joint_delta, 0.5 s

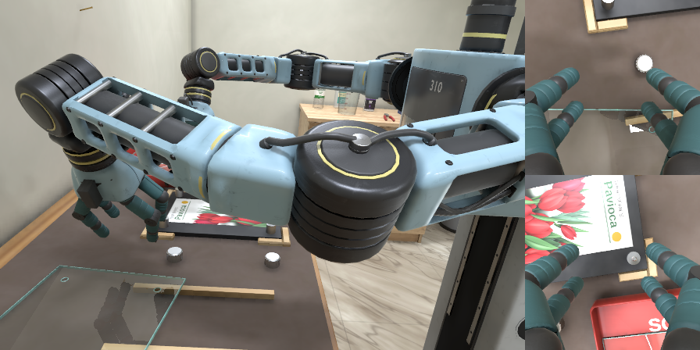R joints 87 45 -85 86 106 -76 49, 537 -138 852, 1 42 -91, 99 -15 -6, 60, tips 18 -38 131, 19 38 131, -19 37 131, -19 -38 131. L joints 78 26 -64 57 -85 95 -158, 580 128 849, -12 -42 -90, -99 16 6, 60, tips 19 38 131, 19 -38 131, -19 -38 131, -19 38 131. Torso joints 560. Base. Camera 406 612 1118, -3 -94 -35, -100 1 7

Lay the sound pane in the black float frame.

R500500500499500500499501t500500500i500500500m500500500r500500500 L500499500500500500501501t500500500i500500500m500500500r500501500 B500650502
